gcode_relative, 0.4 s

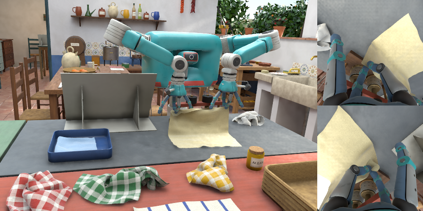R 406 -181 108, -1 0 -100, -100 8 1, 0, tips 0 -5 121, 75 0 122, 0 8 122, -75 0 122. L 433 63 125, 0 1 -100, 100 -8 0, 0, tips 0 -1 123, 83 0 119, 0 -9 125, -76 0 122. Base. Camera 1489 -644 452, -91 32 -26, 32 95 4

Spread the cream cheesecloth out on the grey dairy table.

T1 G91 G1 X17.3 Y-4.1 Z-6.8 A0.0 B0.1 C-0.6 S0.0
T2 G91 G1 X20.7 Y-4.8 Z-7.9 A0.0 B-0.6 C-0.7 S0.0
